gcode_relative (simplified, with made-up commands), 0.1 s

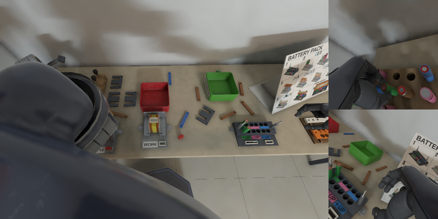R 614 -302 993, -8 33 -94, 55 80 23, 40, tips 15 19 125, 24 74 126, 6 74 125, -10 40 66, -21 39 60. L 210 799 920, 0 0 -100, -38 -93 0, 4, tips 15 -33 124, 15 -61 125, 6 -44 69, -10 -41 61, -21 -40 56. Base. Head 34 60. Camera 88 38 1527, 41 27 -87, 55 -83 0

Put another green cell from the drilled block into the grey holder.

T1 G91 G1 X0.0 Y0.0 Z0.0 A0.0 B0.0 C0.0 S39.5
T2 G91 G1 X0.1 Y0.0 Z5.0 A0.0 B0.0 C0.0 S0.0
